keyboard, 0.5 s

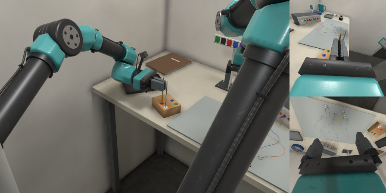R 295 417 683, 0 100 0, -94 0 34, 94. L 69 559 908, 85 0 -53, -53 0 -85, 4. Camera 676, 0 56 83, 100 -1 0

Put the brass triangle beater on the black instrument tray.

L> r8 x4
